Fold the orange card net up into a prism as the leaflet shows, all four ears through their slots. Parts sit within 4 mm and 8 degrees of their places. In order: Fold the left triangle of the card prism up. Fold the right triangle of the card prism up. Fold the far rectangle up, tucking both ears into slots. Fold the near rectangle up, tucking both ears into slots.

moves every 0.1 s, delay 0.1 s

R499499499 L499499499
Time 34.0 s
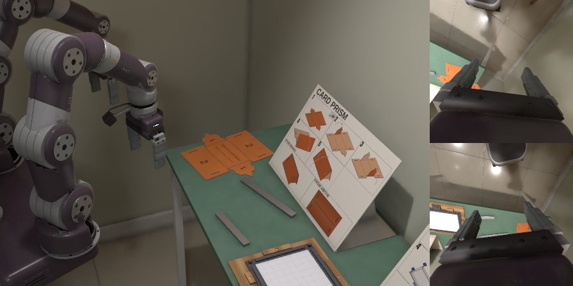C535 R456700531500600500435500576094e424606481 L416703613500600500435500576094e377612566

B503501499
B510505497
B520510494
B530515490
B538518487
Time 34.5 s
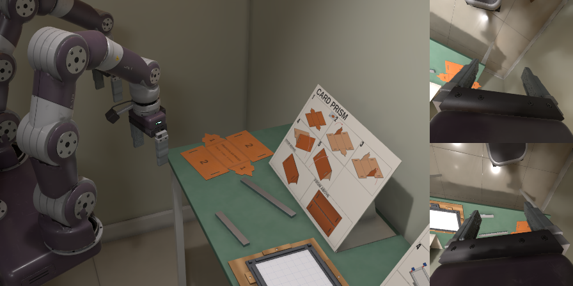C535 R460699537500600501436500577094e428606488 L421703620500600501436500577094e382612574

B546522485
B552525483
B556527482
B559528481
B561529480
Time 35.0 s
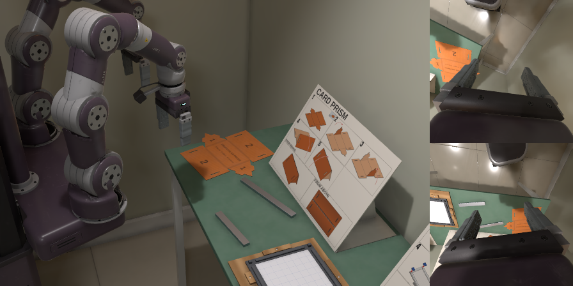C535 R475700560500600500441500581094e440606513 L442703646500600500441500581094e400612602

R501500500 L501500500 B559528481
B556526482
B552524483
B547522485
B538519488
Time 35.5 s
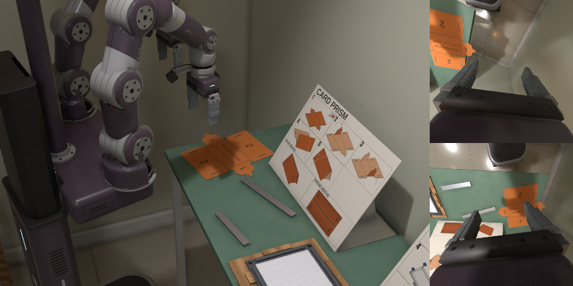C535 R494700584500600500447500585094e455606538 L467703671500600500447500585094e421612630

B530515490
B520510493
B511505496
hold
hold
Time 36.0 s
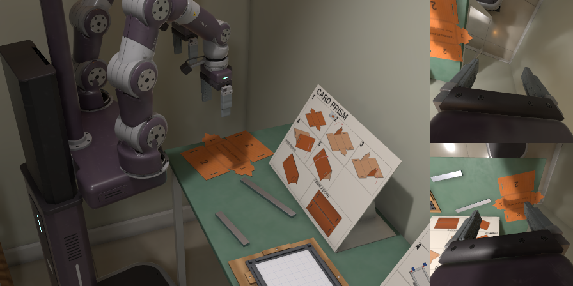C535 R500700591500600500449500586094e460606546 L475703679500600500449500586094e428612638

hold
hold
R502501501 L502501499
R508507502 L506505489
R516514503 L511509477
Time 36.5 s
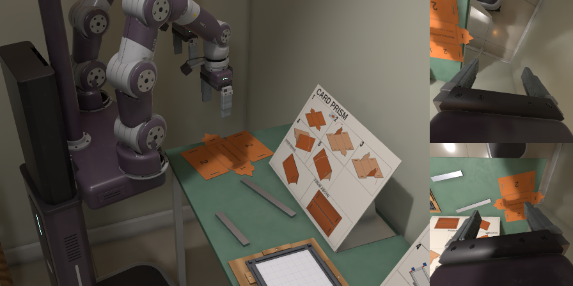C535 R501701591500600500449500586094e462607547 L476704677500600500449500586094e429612638

R522521505 L516514469
R525526506 L519518465499500499500
R524530506 L519522464
R521531505 L518524465
R517533504 L517527467498500499500
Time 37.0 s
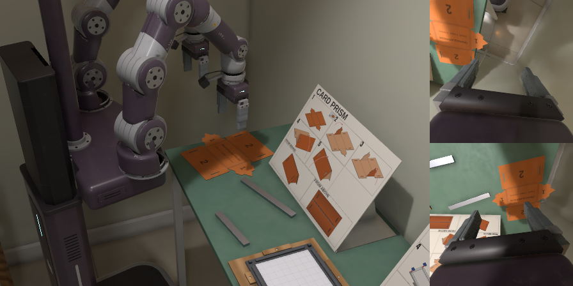C535 R514716594499600500449500586094e476613558 L486715659500600500449500586094e436615634

R515534504 L516530469
R513535503 L515533473
R511537503 L513535475499500499500
R508538502 L511538479
R506537501 L509540483499500498500
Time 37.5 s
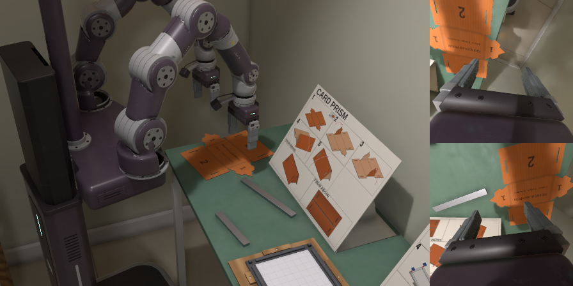C535 R521736596499600500449500586094e488624568 L494734645500600498449502586094e449624632

R504537501 L506542487
R503537501 L504542490499500499500
R501531500 L503536494
R500523500 L501527498
R499513500 L499515499
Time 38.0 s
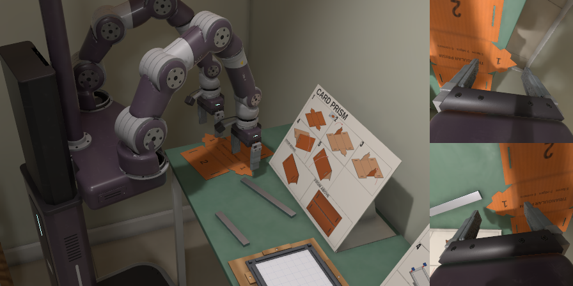C535 R523754596500600500449500586094e497635574 L496754640501600497449503586094e461636632

R499504500 L499506500
L499501500500500499500
R499500499
hold
hold
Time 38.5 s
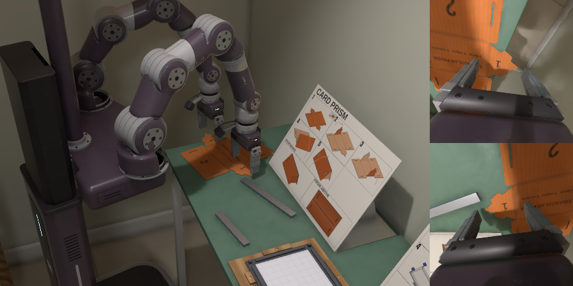C535 R523755596500600500449500586094e497637574 L496756640502600497449504586094e461638633

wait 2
R498498500
L499499499
hold
R499499499
L499499500
hold
R499503500 L499503500
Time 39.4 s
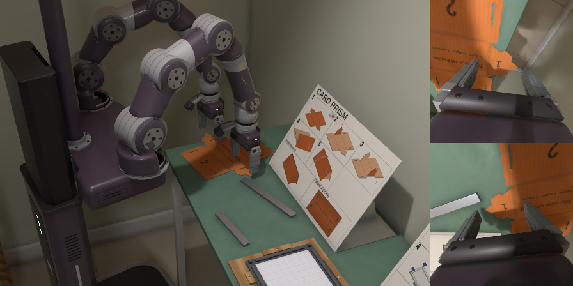C535 R523755596500600500449500586094e497636574 L496756640502600497449504586094e461637633

R499511500 L500511499
R499515500 L500514499498499498500
R500514500 L500512499494499496500
R499509500500500500500 L500507498494500496500
L502502496
